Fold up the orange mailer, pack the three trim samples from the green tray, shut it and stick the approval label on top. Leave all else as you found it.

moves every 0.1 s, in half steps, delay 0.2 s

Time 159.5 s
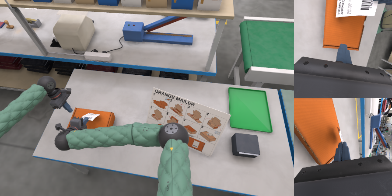C558 R395735369514560579510420559000e510673314 L367740385527593475478481404000e296676285

hold
hold
hold
hold
R503496497
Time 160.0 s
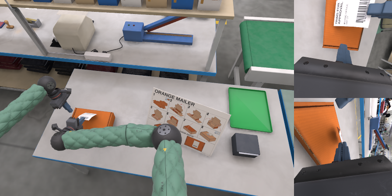C558 R391736370514559580510419558000e505674313 L368740385526593475478481404000e296676285

R505496497 L503496497
hold
R504498499
hold
L502496498
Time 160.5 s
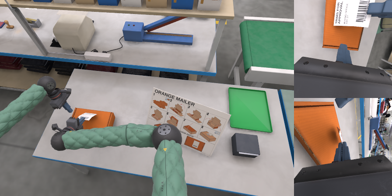C558 R391736370514559580510419558000e506674313 L368740385527593475478481404000e296676285

R499506494
R498522489
R499534487
R499540487e483524492
R499540487e481524492 L512500492
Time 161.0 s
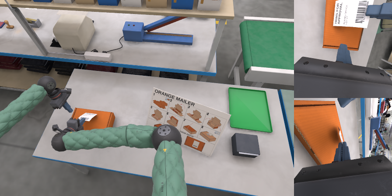C558 R391739370514559580510419558000e505676313 L368740385527593475478481404000e296676285

R499538487e481526492 L530506484
R499536485 L551512475500502500500
R501526488 L565516468
R502518492 L569522467500502500500
R501514496 L571530467
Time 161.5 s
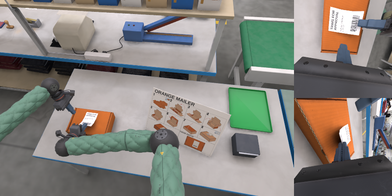C558 R390750367514559580510419558000e503681311 L374742382526593475477481405000e297678285

R501508496 L566538472
L558550478e543530516
L542548485
L520532492
L503512503500500500500
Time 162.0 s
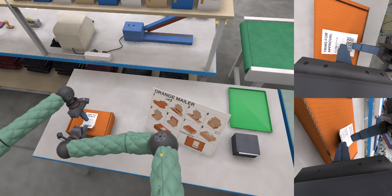C558 R390754366514559580510419558000e502684310 L393754374526593474476480405000e305686287

L504502511
L505502522
L507504532
R500494492 L509504539
R498492489498500502500 L509504541
